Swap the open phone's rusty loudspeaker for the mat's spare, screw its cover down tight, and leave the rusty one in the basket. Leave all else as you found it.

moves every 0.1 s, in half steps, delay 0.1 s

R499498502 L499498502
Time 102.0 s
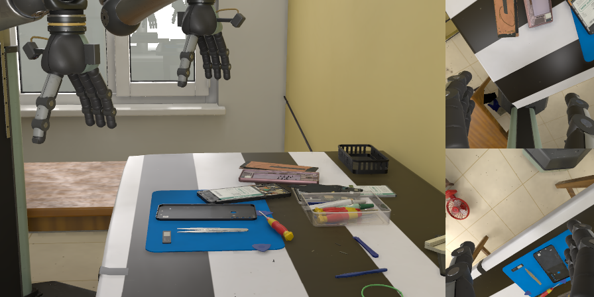C513 R438555508500600500548500588126t500425645i523574647m500574647r477574647e373518565 L488544592499600500453500412126t500576645i523426647m500426647r477426647e438515660

Li500498499r500498499
Li500490495r500490495
Li500486493r500486493
Li500480489r500480489
Li500485491r500485491
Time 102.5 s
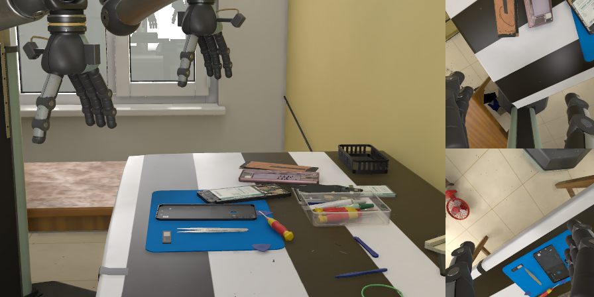C513 R439555508500600500548500588126t500425645i523574647m500574647r477574647e373518565 L488544592499600500453500412126t500576645i523412640m500426647r477412640e438515660

Li500487491r500487491
Li500491493r500491493
hold
hold
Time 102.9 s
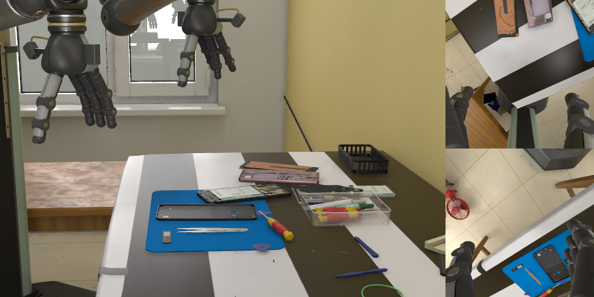C513 R439555508500600500548500588126t500425645i523574647m500574647r477574647e373518565 L488544592499600500453500412126t500576645i523399630m500426647r477399630e438515660

Ri500503499r500503499
Ri500511495r500511495
Ri500517491r500517491
Ri500521487r500521487
Ri500516489r500516489
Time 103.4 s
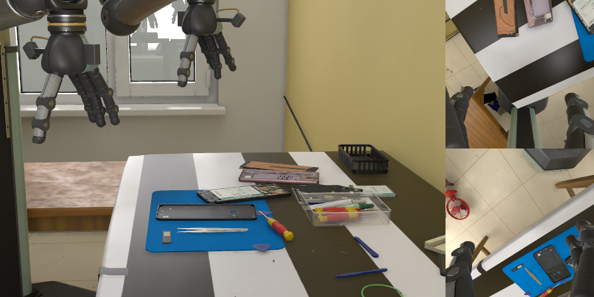C513 R439555508500600500548500588126t500425645i523586641m500574647r477586641e373518565 L488544592499600500453500412126t500576645i523399630m500426647r477399630e438515660

Ri500511492r500511492
Ri500507495r500507495
Ri500505496r500505496
hold
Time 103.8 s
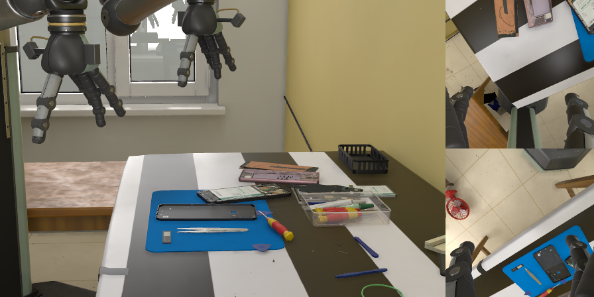C513 R439555508500600500548500588126t500424645i523602630m500574647r477602630e373518565 L488544592499600500453500412126t500576645i523399630m500426647r477399630e438515660

Rt500504500m500496500 Lt500496500m500504500
Rt500507500m500493500 Lt500493500m500508500
Rt500510500m500491500 Lt500490500m500510500
Rt500511500m500490500 Lt500490500m500510500
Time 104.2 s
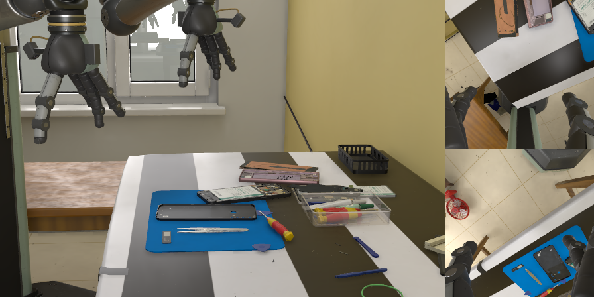C513 R439555508500600500548500588121t500430645i523600632m500568647r477600632e373518565 L488544592499600500453500412120t500570645i523399630m500432647r477399630e438515660

Rt500509500m500490500 Lt500491500m500510500
Rt500508499m500489499 Lt500492500m500510500
Rt500506499m500489499 Lt500494500m500511500
Rt500506500m500489500 Lt500494499m500511500
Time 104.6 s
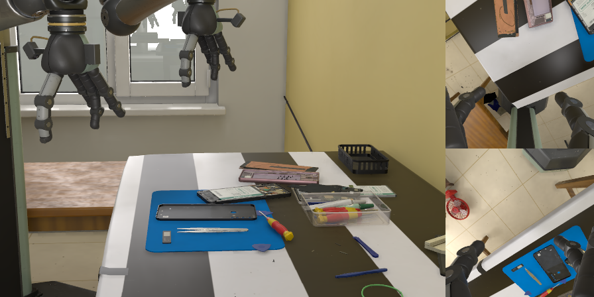C513 R439555508500600500548500588097t500440645i523600632m500555647r477600632e373518565 L488544592499600500453500412098t500560646i523399630m500445647r477399630e438515660

Rt500507500m500490500 Lt500494499m500511497
Rt500508500m500489500 Lt500493499m500511493
Rt500509500m500489500 Lt500492500m500511489
Rt500509500m500488500 Lt500491499m500510487
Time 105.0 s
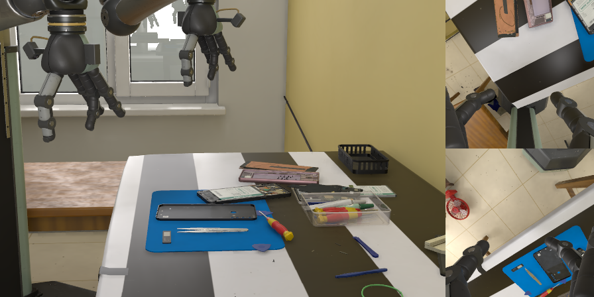C513 R439555508500600500548500588077t500448645i523600632m500542646r477600632e373518565 L488544592499600500453500412076t500553645i523399630m500460642r477399630e438515660

Rt500509500m500488500 Lt500491496m500510490
Rt500509500m500488500 Lt500490493m500510495
Rt500508500m500490500 Lt500491490m500510498
Rt500509500m500495500 Lt500491487m500505499
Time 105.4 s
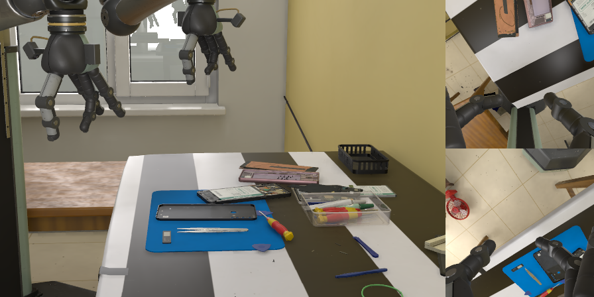C513 R439555508500600500548500588053t500457645i523600632m500528647r477600632e373518565 L488544592499600500453500412052t500542641i523399630m500472631r477399630e438515660

Rt500510500m500496500 Lt500491490m500505500
Rt500511499 Lt500491494
Rt500512499 Lt500492498
Rt500505499i500502498m500491498r500502498 Lt500493500
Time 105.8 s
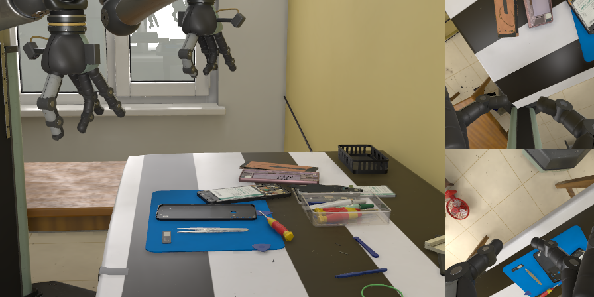C513 R439555508500600500548500588038t500468645i523600632m500523646r477600632e373518565 L488544592499600500453500412034t500530628i523399630m500478631r477399630e438515660

Rt500516495i500500499m500473489r500500499 Lt500494501
Rt500501500i500503497m500502500r500503497 Lt500496500i500499499m500503499r500499499
Rt500502500m500503501 Lt500493497i500502501m500510495r500502501
Rt500498502i500502498m500515505r500502498 Lt500499500i500499499m500499500r500499499
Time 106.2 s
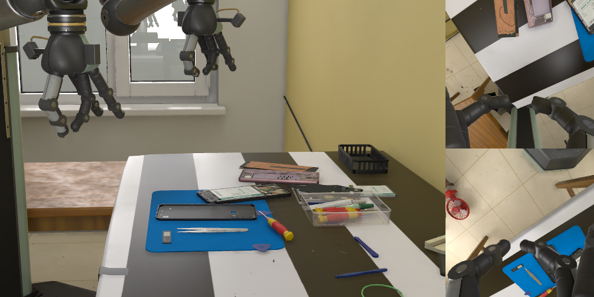C513 R439555508500600500548500588017t500477643i523598634m500512643r477598634e373518565 L488544592499600500453500412026t500524629i523399630m500480630r477399630e438515660

Ri500502498r500502498 Li500497497m500497501r500497497
Lt500501501i500497498r500497498
Ri500506495r500506495 Li500496496r500496496
Li500497497r500497497
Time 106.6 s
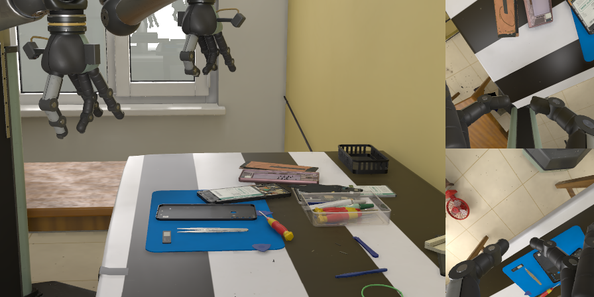C513 R439555508500600500548500588029t500476645i523596635m500522646r477596635e373518565 L488544592499600500453500412025t500523629i523400631m500480630r477400631e438515660

Ri500507494r500507494 Li500498498r500498498
Ri500503497r500503497
hold
R497496503 L497498503
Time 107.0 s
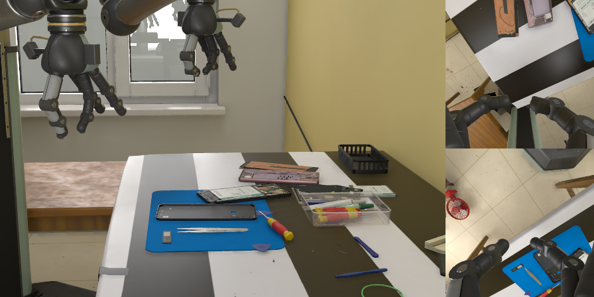C513 R439555508500600500548500588029t500476645i523602629m500523646r477602629e373518565 L488544592499600500453500412026t500523629i523397629m500479630r477397629e438515660

hold
hold
hold
L501498503
L505496498500506496500
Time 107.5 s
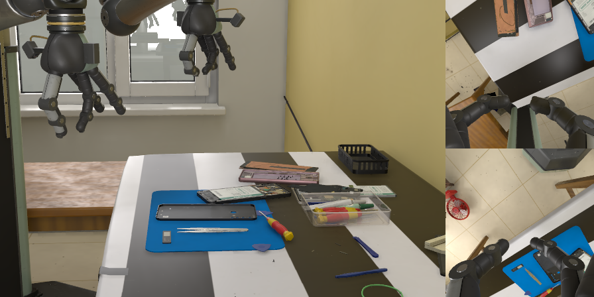C513 R438555508500600500548500588029t500476645i523603629m500523646r477603629e372518565 L488544592499600500453500412026t500523629i523397629m500479630r477397629e438515661

L512492492498516490500
L521488487496528483500
R499498502 L528484479497538477500
L532478470497548471500
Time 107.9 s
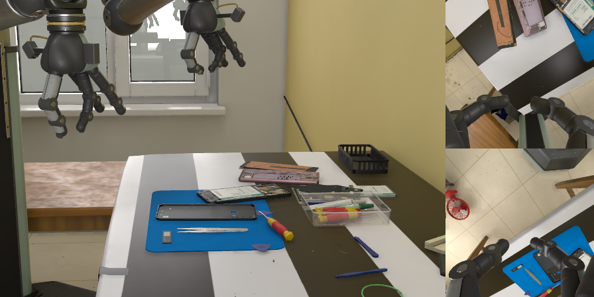C513 R438555508500600500548500588029t500476645i523603629m500523646r477603629e372518565 L492542590508600498440503420026t500523629i523397629m500479630r477397629e439515661

L536470461498560464500
L534464451498570460500
L529458443500582454500
L518454434503590451500
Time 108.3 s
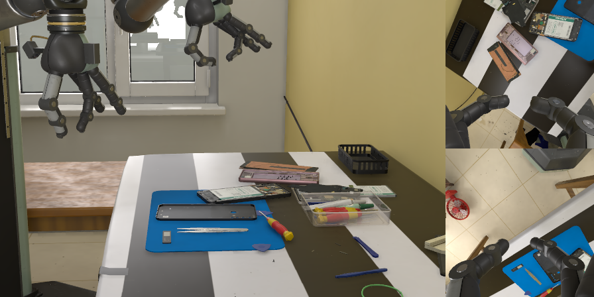C513 R438555508499600500548500588029t500476645i523603629m500523646r477603629e373518565 L500536580532594487413523456026t500523629i523397629m500479630r477397629e445513664

L504452425508600447500
L484454421511606444500
L459460422514614441500
L432468425516622437500
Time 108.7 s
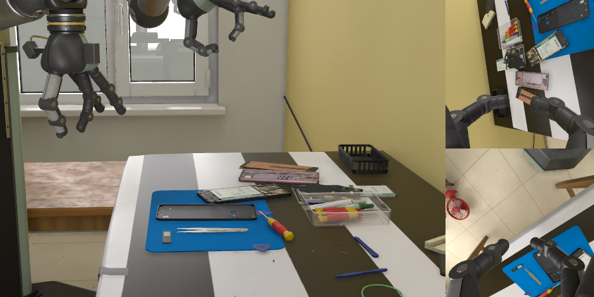C513 R438555508500600500548500588029t500476645i523603629m500523646r477603629e373518565 L500525562548578461424560527026t500523629i523397629m500479630r477397629e454510668

L407484438518626438500e542478529
L382500456522632438500e539478525
L357516478523640436500
L349526503521640441500e561456515
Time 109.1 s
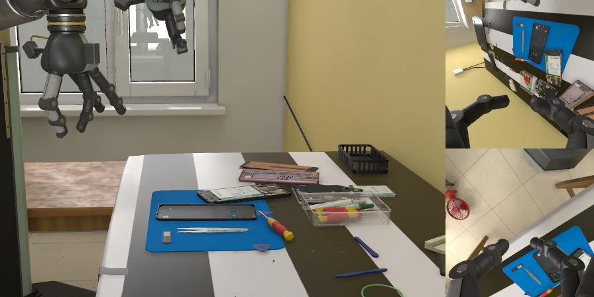C513 R438555508500600500548500588029t500476645i523603629m500523646r477603629e372518565 L477523550529567432512568572026t500523629i523397629m500479630r477397629e464505674

L362522517516624452500e571444498
L398512520513598464500e573436477
L430504520514574473500e570430464
L452504525516562478500e564426462
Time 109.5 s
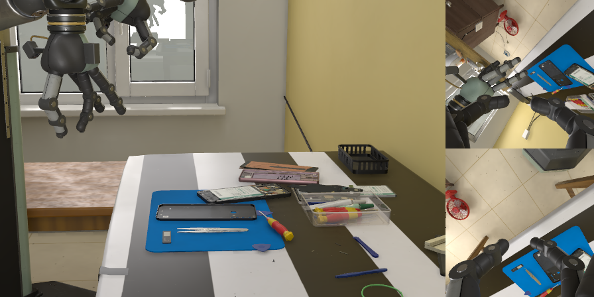C513 R438555508499600500548500588029t500476645i523603629m500523646r477603629e372518565 L451527552493572431582543537026t500523629i523397629m500479630r477397629e478494674

L468508534517554481500e557424463
L482512542519548480500e554420464
L498514549521542481500e546418468
L513514551523538482500e539418469
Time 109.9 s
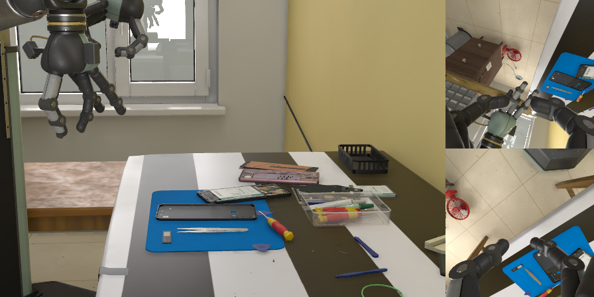C513 R438555508499600500548500588029t500476645i523603629m500523646r477603629e372518565 L445530561481582446596526506026t500523629i523397629m500479630r477397629e491478667

L525512554525532482500e534418471
L532510557526528481500e529420473
L539506560528524481500e523426477
L544502560527518483500e519428482
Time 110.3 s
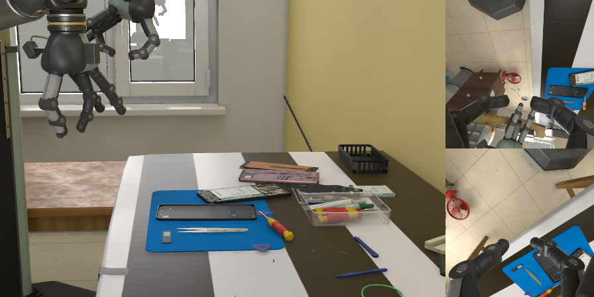C513 R438555508499600500548500588029t500476645i523603629m500523646r477603629e372518565 L451533573483593467598513486026t500523629i523397629m500479630r477397629e498461662

L547498557524514484500e515430485
L546496555523512486500e512436488
L546494550521510487500e507442488
L544490545520508489500e506448492
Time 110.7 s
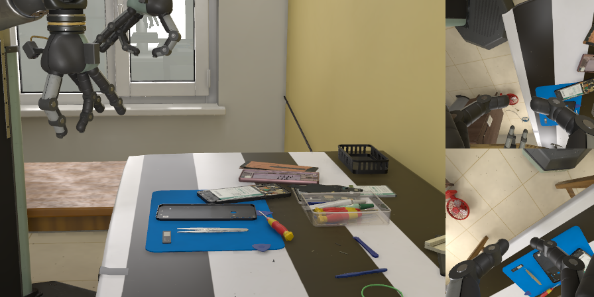C513 R438555508499600500548500588029t500476645i523603629m500523646r477603629e372518565 L462533586491598485597505477026t500523629i523397629m500479630r477397629e502446659

L537488540517506490500e503456493
L530490532515504491500e502470496
L525490528511502494500e501476498
L517492520509502495500e500478496
